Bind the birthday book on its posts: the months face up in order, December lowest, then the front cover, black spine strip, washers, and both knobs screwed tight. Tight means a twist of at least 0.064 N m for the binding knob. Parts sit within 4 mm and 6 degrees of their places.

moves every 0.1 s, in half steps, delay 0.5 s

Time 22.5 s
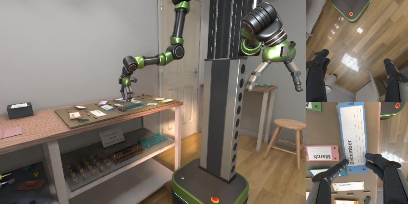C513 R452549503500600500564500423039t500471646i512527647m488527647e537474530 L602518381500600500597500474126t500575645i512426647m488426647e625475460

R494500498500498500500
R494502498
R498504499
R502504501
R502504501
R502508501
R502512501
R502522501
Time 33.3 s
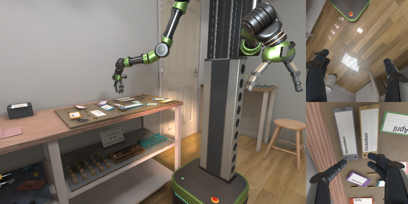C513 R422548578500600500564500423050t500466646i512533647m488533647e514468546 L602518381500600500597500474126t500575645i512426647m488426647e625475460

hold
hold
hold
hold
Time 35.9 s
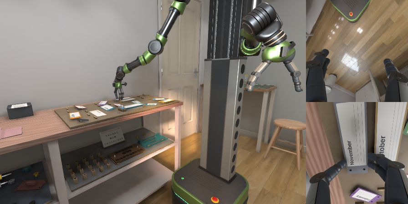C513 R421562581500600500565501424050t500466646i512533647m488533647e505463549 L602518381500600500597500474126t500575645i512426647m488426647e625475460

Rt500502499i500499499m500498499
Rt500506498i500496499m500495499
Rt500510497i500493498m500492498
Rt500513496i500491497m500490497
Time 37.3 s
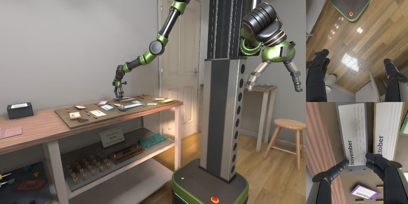C513 R421559581500600500565500424039t500472645i512528647m488528647e507464548 L602518381500600500597500474126t500575645i512426647m488426647e625475460

hold
R502474501
R503448497
R508420486
R518406466
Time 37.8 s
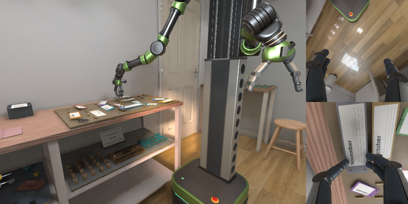C513 R421557581500600500565500424039t500472645i512528647m488528647e509465548 L602518381500600500597500474126t500575645i512426647m488426647e625475460

R529418436
R540442408
R548470388
R551488381
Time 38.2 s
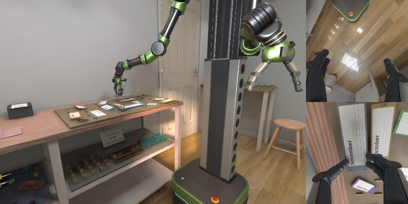C513 R421550581500600500565501424039t500472645i512528647m488528647e512467546 L602518381500600500597500474126t500575645i512426647m488426647e625475460

R552496379
R552500379
R552500379
R554500379
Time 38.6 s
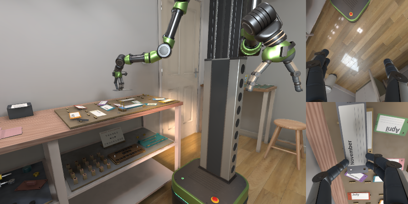C513 R426539569499600501565501424039t500472645i512528647m488528647e520471542 L602518381500600500597500475126t500575645i512426647m488426647e625475460

R552500379
R552498379
R552500379
R551500381
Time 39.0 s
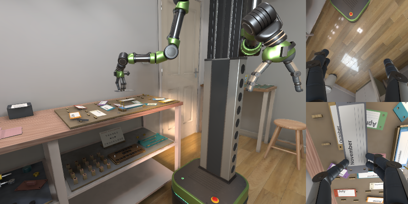C513 R434538548499600501565501424039t500472645i512528647m488528647e531474537 L602518381500600500597500474126t500575645i512426647m488426647e625475460

R548512388
R544526399
R532540429
R518544460
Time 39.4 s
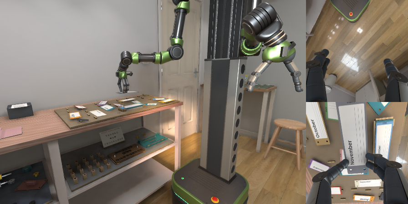C513 R444538524499600501565501424039t500472645i512528647m488528647e538475533 L602518381500600500597500474126t500575645i512426647m488426647e625475460

R508536484
R503522497498500499500
R502510501
hold
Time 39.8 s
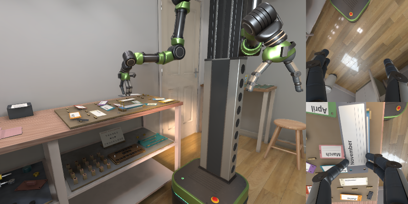C513 R451542506499600501565501424039t500472645i512528647m488528647e539475531 L602518381500600500597500474126t500575645i512426647m488426647e625475460

hold
hold
hold
hold
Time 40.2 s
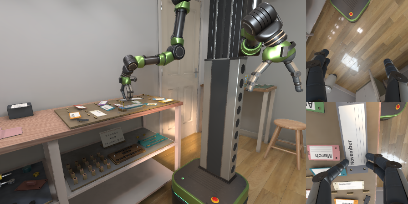C513 R452547504500600500565501424039t500472645i512528647m488528647e538475530 L602518381500600500597500474126t500575645i512426647m488426647e625475460

R499500502
hold
hold
hold
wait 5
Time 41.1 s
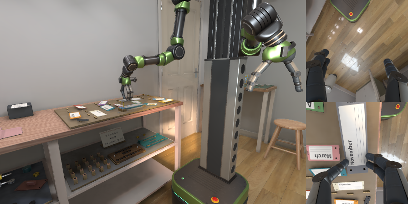C513 R452548504500600500565500424039t500472645i512528647m488528647e538475530 L602518381500600500597500474126t500575645i512426647m488426647e625475460

R498500499
R494500498
R495500496500502500500
R498502499
R502504501
R504506501
R502508501
R502512501
R501522503
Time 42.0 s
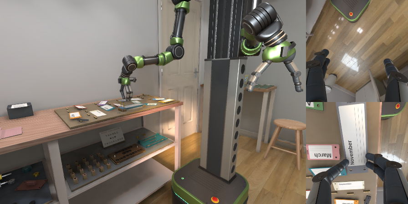C513 R451548503500600500564500423039t500472645i512528647m488528647e537474529 L602518381500600500597500474126t500575645i512426647m488426647e625475460

R501530503
R501540503
R502542501
R502534501
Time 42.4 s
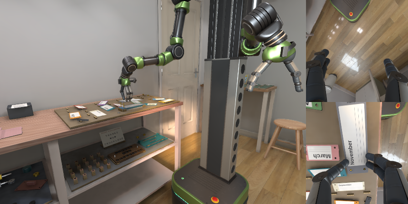C513 R451550503500600500564500423039t500472645i512528647m488528647e536474529 L602518381500600500597500474126t500575645i512426647m488426647e625475460

R502520501
R502508501t500507498i500494498m500494498
Rt500499499i500501499m500501499
Rt500493500i500506500m500506500
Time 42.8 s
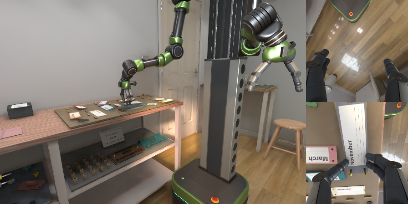C513 R451556503500600500564500423039t500472645i512528647m488528647e535474528 L602518381500600500597500474126t500575645i512426647m488426647e625475460

Rt500491500i500507500m500507500
hold
Rt500497500
Ri500501500m500501500
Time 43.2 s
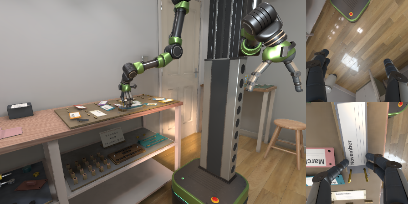C513 R451559503500600500564500423039t500472645i512528647m488528647e534474528 L602518381500600500597500474126t500575645i512426647m488426647e625475460

hold
hold
hold
hold
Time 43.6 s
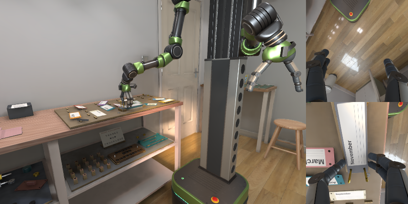C513 R451559503500600500564500423054t500464645i512535646m488535647e534474528 L602518381500600500597500474126t500575645i512426647m488426647e625475460

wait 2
R502472501t500502500i500499500m500499500
R502448505500502500500t500506500i500496500m500496500
R501430524500512500500t500502500i500498500m500498500
R502430550501522503500t500506499i500495499m500495499
R500450582501534503500t500499500i500501500m500501500
R500472603503542503500i500501500m500501500
R498490615502546505500t500497501
R501496618502548505500
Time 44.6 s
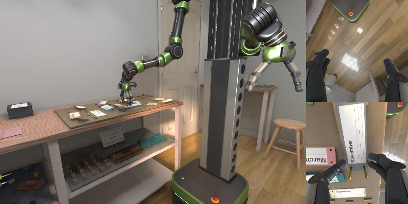C513 R451555503500600500564500423051t500466645i512534646m488534647e535474529 L602518381500600500597500474126t500575645i512426647m488426647e625475460

R501500618502548505500
R501498618502548505500
R500500620502548505500
R500500620502546505500
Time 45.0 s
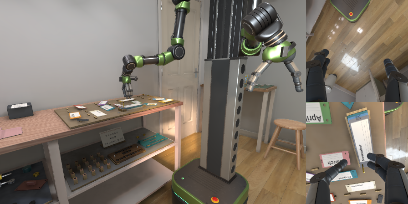C513 R451546515499600501550501413048t500468645i512532646m488532646e539475532 L602518381500600500597500474126t500575645i512426647m488426647e625475460

R500500620502546505500
R501498618502546507500
R501498618502548507500
R502498619500548506500
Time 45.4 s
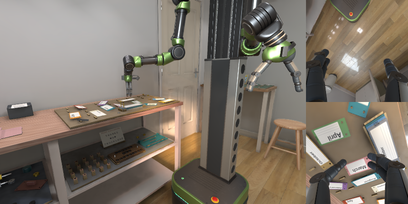C513 R451545538496600502519503402050t500466646i512533646m488533646e540475535 L602518381500600500597500474126t500575645i512426647m488426647e625475460

R500498620500548506500
R500498620500546506500
R501500617500546506500
R501498606500546506500
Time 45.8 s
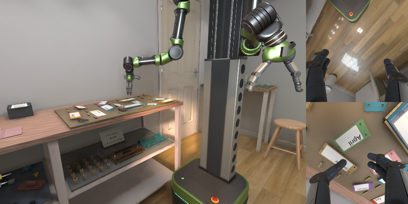C513 R450546559493600504491504400050t500466646i512533646m488533646e537475537 L602518381500600500597500474126t500575645i512426647m488426647e625475460

R502498572497560507500
R501498535493576506500
R503498510491590507500
R501496503491594507500
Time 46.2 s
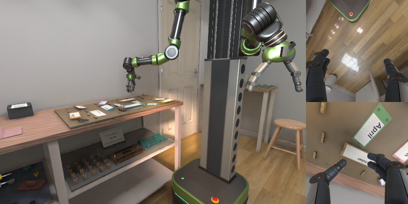C513 R450546580491599506463502407050t500466646i512533646m488533646e531473542 L602518381500600500597500474126t500575645i512426647m488426647e625475460

R502498501491594505500
R502498501490594505500
R502498501489594506500
R504496501489592506500
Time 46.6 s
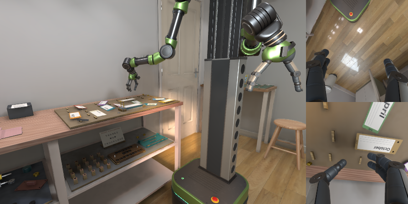C513 R450546591489599507431497428050t500466646i512533646m488533646e523471547 L602518381500600500597500475126t500575645i512426647m488426647e625475460

R504496501491578505500
R504498501492560503500
R502498501494548504500
R502498501494544504500
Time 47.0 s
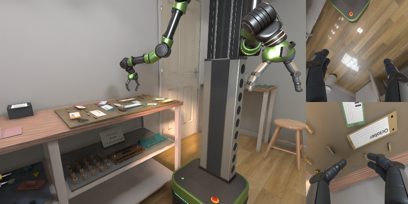C513 R450546591489599508405492470050t500466646i512533646m488533646e517469550 L602518381500600500597500474126t500575645i512426647m488426647e625475460

R502498501495542502500
R504498501495542502500
R504498501495542502500
R504498501496542505500
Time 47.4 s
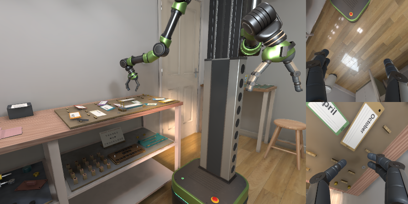C513 R451546592490599507403488522050t500466646i512533646m488533646e514467555 L602518381500600500597500474126t500575645i512426647m488426647e625475460

R502498501496542505500
R502498501496542505500
R504498501495542502500
R504498501495540502500
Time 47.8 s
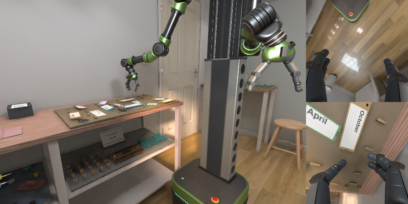C513 R450546592490599507411488544050t500466646i512533646m488533646e514466556 L602518381500600500597500474126t500575645i512426647m488426647e625475460

R502498501497528503500
hold
R503498499
hold
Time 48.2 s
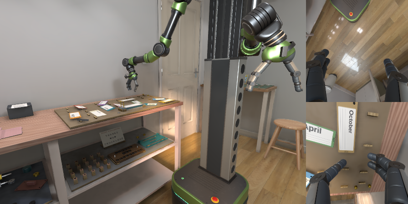C513 R450546592489599508428487568050t500466646i512533646m488533646e516467557 L602518381500600500597500474126t500575645i512426647m488426647e625475460

hold
hold
hold
R504498500
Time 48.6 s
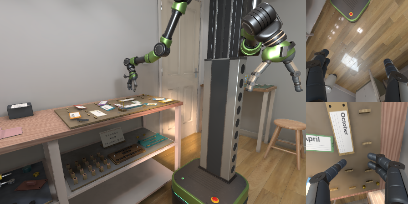C513 R450546592490599507439488578050t500466646i512533646m488533646e517467558 L602518381500600500597500474126t500575645i512426647m488426647e625475460

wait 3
B503500500
B513500500
B527500501
B539499502
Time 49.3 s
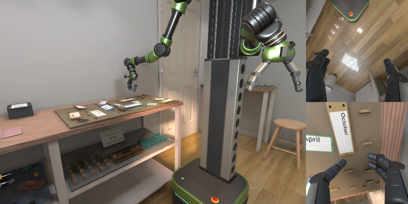C513 R451546592489599508439487578050t500466646i512533646m488533646e517467557 L602518381500600500597500474126t500575645i512426647m488426647e625475460

B546499502
B548500502
B543500501
B533500501
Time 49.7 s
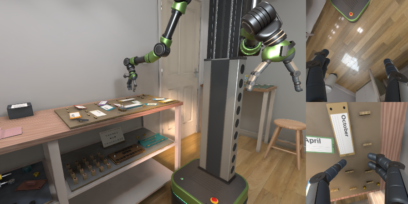C513 R448545589489599507439488578050t500466646i512533646m488533646e513467554 L599518379500600499597500475126t500575645i512426647m488426647e621475457

B519500501
hold
hold
hold
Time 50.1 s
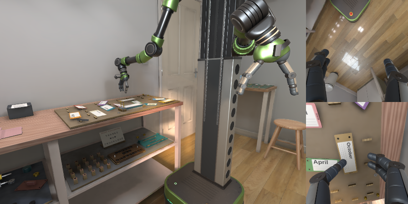C513 R430546574490599508438488578050t500466646i512533646m488533646e497467541 L582519364501600500597499475126t500575645i512426647m488426647e606475444

hold
hold
hold
hold
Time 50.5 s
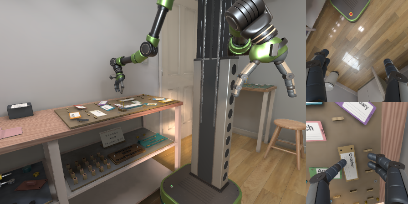C513 R427546571489599508438487578050t500466646i512533646m488533646e494467537 L579518361500600500597500475126t500575645i512426647m488426647e603475442

hold
hold
hold
hold
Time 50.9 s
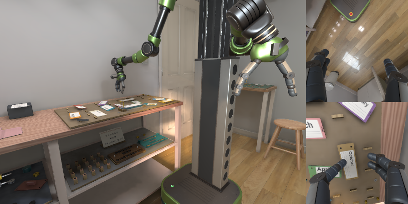C513 R427546571489599507438488578050t500466646i512533646m488533646e494467538 L580518362500600500597500475126t500575645i512426647m488426647e603475441

hold
R509510495497500497500
R516522491495498491500
R525534486492496488500
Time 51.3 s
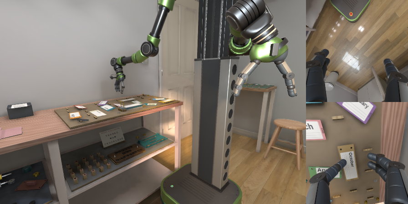C513 R427546572489599507438487578050t500466646i512533646m488533646e494467537 L580518362500600500597500475126t500575645i512426647m488426647e603475441

R529538486493496486500
R527538485492496488500
R522532487494498489500
R514520493
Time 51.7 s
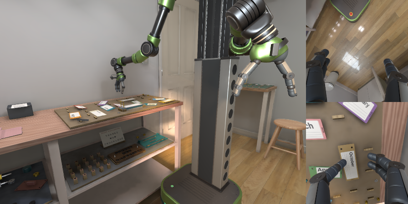C513 R428547571491599506438490578050t500466646i512533646m488533646e493467538 L580518361500600500597500475126t500575645i512426647m488426647e603475441

R509512495
hold
hold
hold
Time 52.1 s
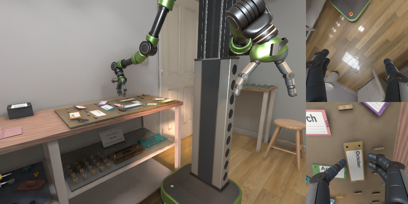C513 R432554568499600501436498577050t500466646i512533646m488533646e490465540 L580518362500600500597500475126t500575645i512426647m488426647e603475441

hold
hold
hold
hold
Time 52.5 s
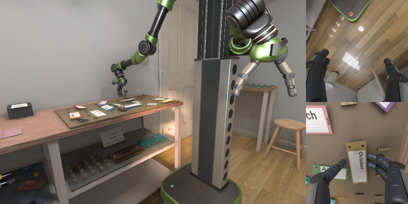C513 R433556567500600500436500577050t500466646i512533646m488533646e489465540 L580518362500600500597500475126t500575645i512426647m488426647e603475441

R503512503
R502524505500498500500
R502530505
R501528503
R504520501
R503514499
hold
R503502499499500502500
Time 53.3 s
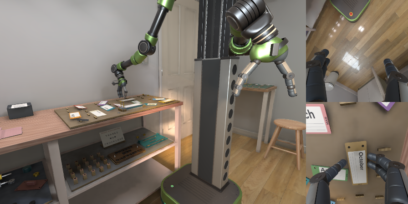C513 R433558568500600500435500576050t500466646i512533646m488533646e487463542 L580518362500600500597500475126t500575645i512426647m488426647e603475441

hold
Rt500505499i500496500m500496500
Rt500505499
Rt500505500i500496500m500495500
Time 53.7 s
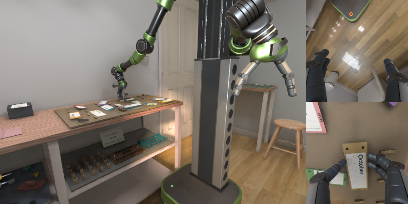C513 R433562568500600500435500576050t500466646i512533646m488533646e484461543 L580518362500600500597500475126t500575645i512426647m488426647e603475441

Rt500504500i500496500m500495500
Rt500504500i500496500
Rt500504500i500496500m500501500
Rt500499500i500496500m500501500
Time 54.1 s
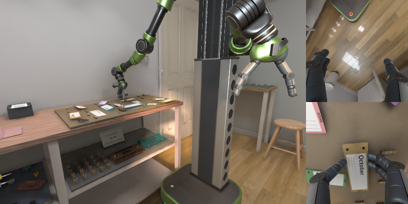C513 R433563568500600500435500576046t500468645i512531646m488531646e485461543 L580518362500600500597500475126t500575645i512426647m488426647e603475441

Rt500501500i500499500m500499500
Rt500505499i500496499m500495499
Rt500509498i500493499m500492499
Rt500511497i500492498m500491498
